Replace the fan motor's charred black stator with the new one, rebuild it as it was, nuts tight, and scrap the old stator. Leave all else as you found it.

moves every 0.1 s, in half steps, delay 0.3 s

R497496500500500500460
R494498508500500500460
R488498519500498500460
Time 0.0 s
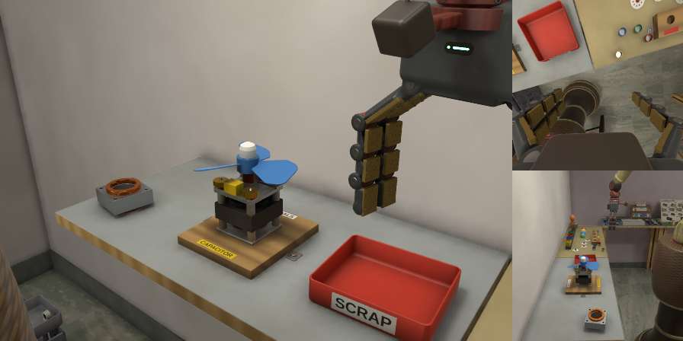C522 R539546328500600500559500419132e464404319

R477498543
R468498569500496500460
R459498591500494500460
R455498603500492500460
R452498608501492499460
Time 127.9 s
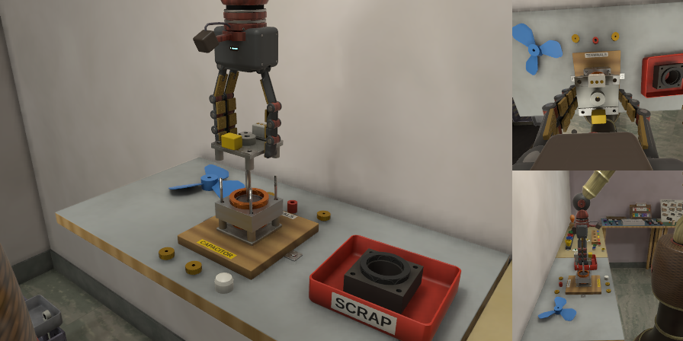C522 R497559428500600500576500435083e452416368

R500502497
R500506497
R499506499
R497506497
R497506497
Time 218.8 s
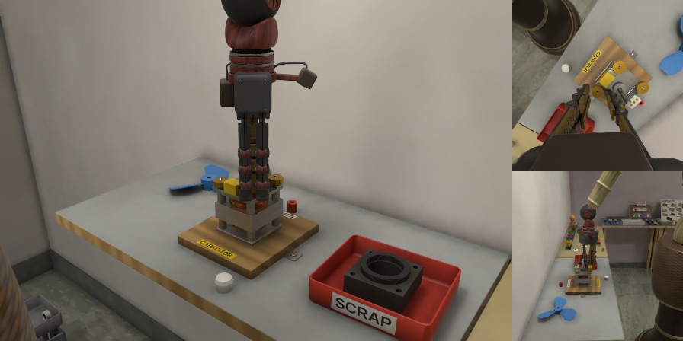C522 R500572417500600500497500600033e457421367

R499470499
R500442500501504499500
R501420501500510500500
R507404510500524500500
R513404520500542500500
R520422534500560500500
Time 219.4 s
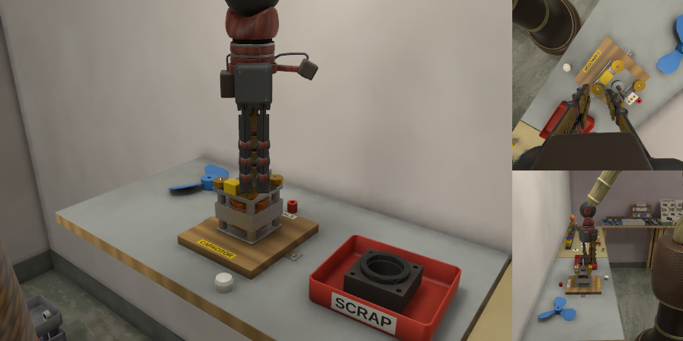C522 R500567417500600500498500600033e456418365

R521450538499570501500
R521476541499576501500
R521490541500578500500
R519500539501578499500
R521508538501576499500
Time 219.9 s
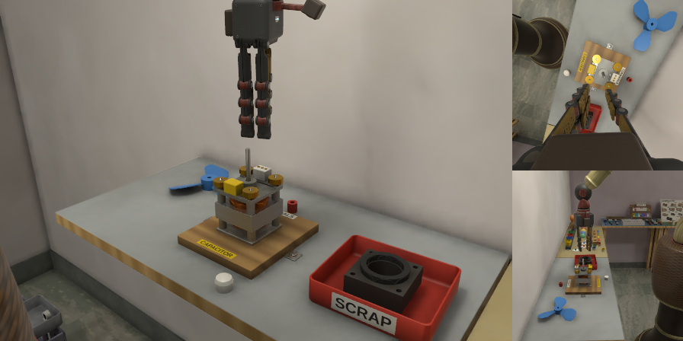C522 R503548423500600500536500593033e452411361

R521514538500576500500
R522520539500578500500
R521526541501578499500
R519530539501578499500
R519536539501576499500
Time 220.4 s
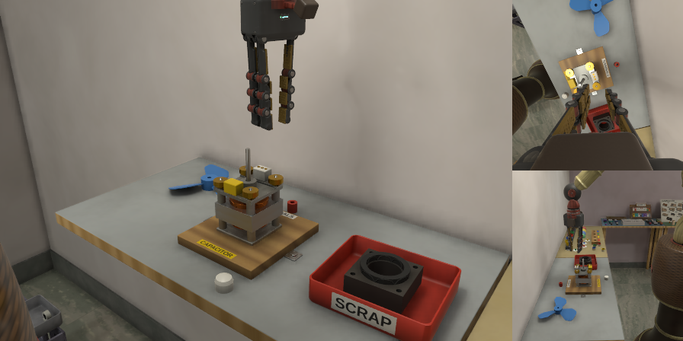C522 R509548434500600500586500551033e456416368

R521544538501576499500
R521558538501576499500
R521570538501574499500
R517588533501566499500
R513598526501554499500
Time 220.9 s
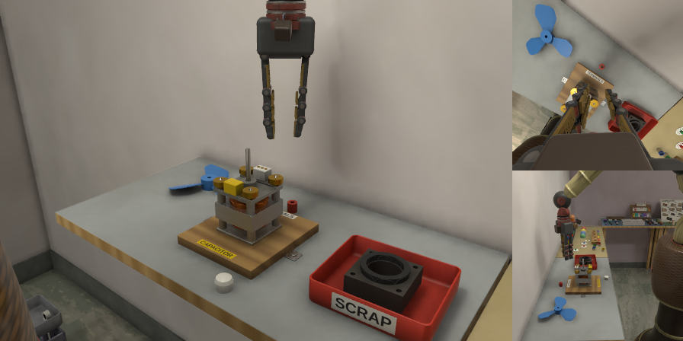C522 R514558445500600500599500487033e461426377

R506598516501538499500
R505586509501522499500
R501562501501510499500
R499538499
R499514499
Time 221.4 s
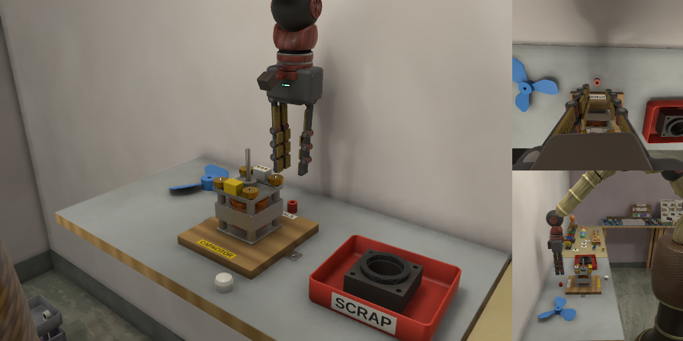C522 R518580453500600499579500439033e468444388

R497502497503500500500
R499498496
hold
hold
hold
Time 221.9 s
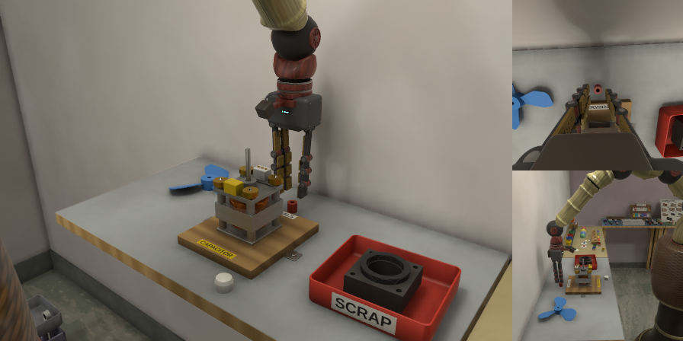C522 R518590454500600500576500435033e470451390

R500504497
R499512496
R499522496
R500524497
R500522497
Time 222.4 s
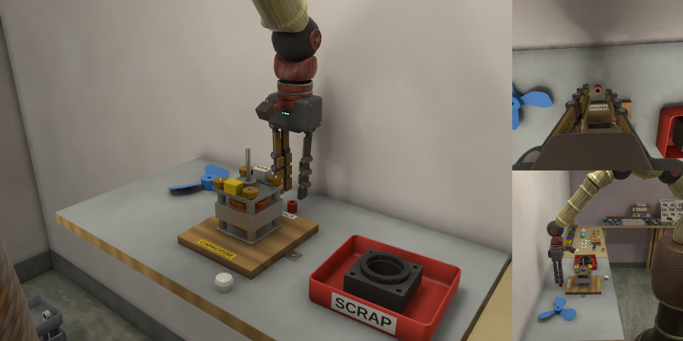C522 R518591454500600500576500435033e470451390

R499514496
R499506496
hold
hold
R499496499500500500476
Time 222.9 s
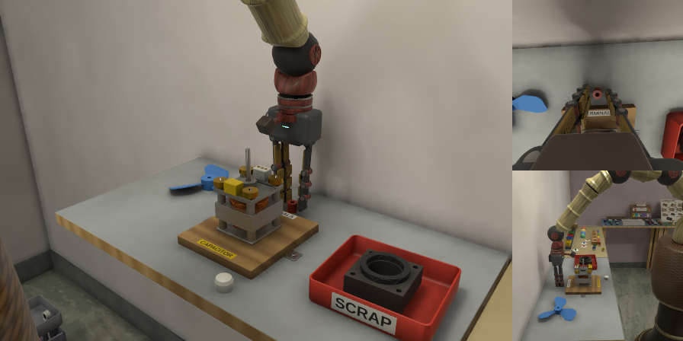C522 R518597453500600500576500435033e471455391

hold
hold
hold
hold
hold
hold
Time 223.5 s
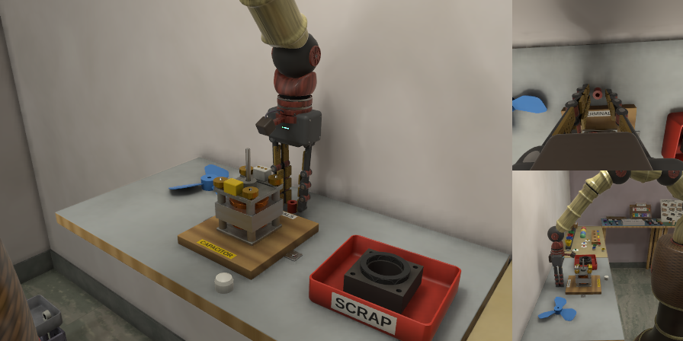C522 R518597453500600500576500435033e471456391

hold
hold
hold
hold
hold
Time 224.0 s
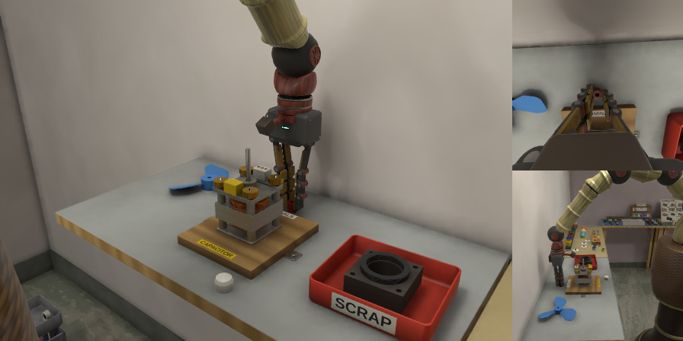C522 R518597453500600500576500435018e471456391

R500484497
R499466496
R497436494
R492414488
R487394482
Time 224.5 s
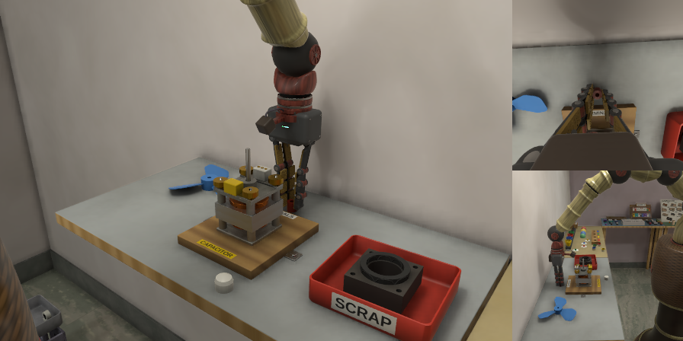C522 R518596454500600500576500435017e471455391

R479388473
R469388463
R463394453
R453406442
R448416434
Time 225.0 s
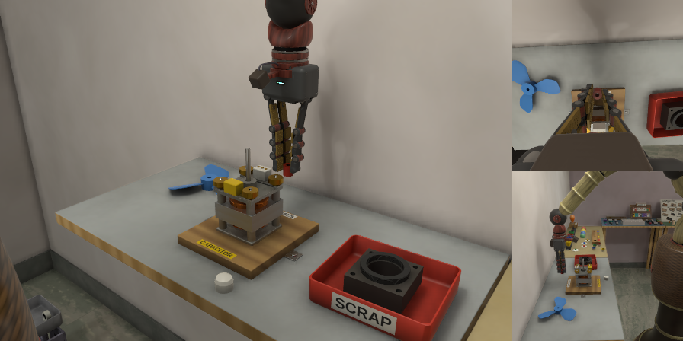C522 R515573450500600501576500435017e466439385

R443430428
R445442431
R455472444
R467498460
R483518478
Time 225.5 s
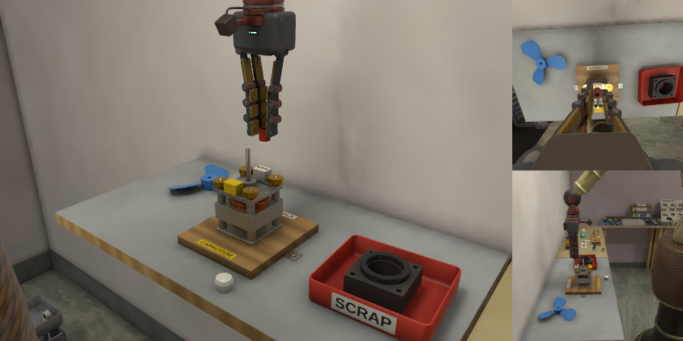C522 R503552435500600501576500435017e455418370

R495518491
R500510497
hold
R497496494
R497496494
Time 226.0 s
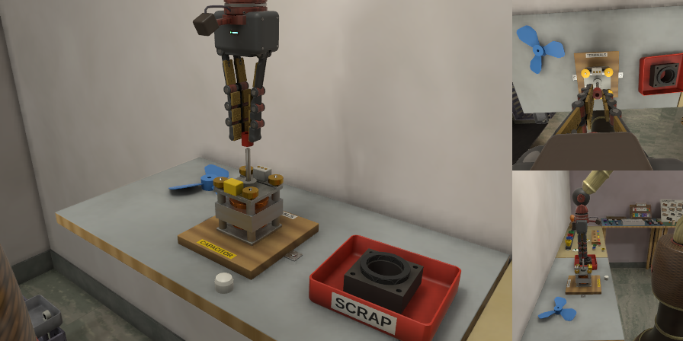C522 R498553429500600500576500435017e451413366

hold
hold
hold
R500500497
R500504497
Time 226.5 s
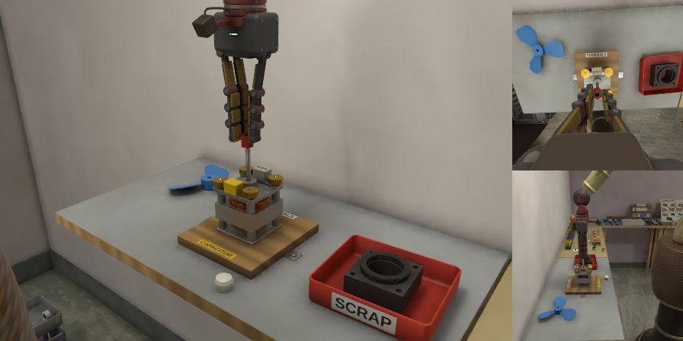C522 R497553428500600500576500435017e451413366

R499506496
R499506496
R499504496
hold
hold
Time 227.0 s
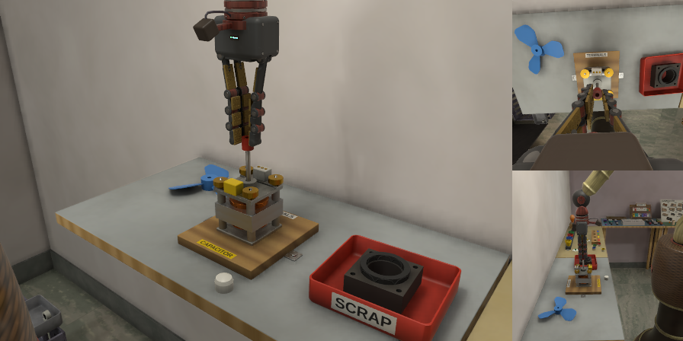C522 R497555428500600500576500435017e451414366

hold
R499508499
R499518499
R500530497
R499536496
R499538496
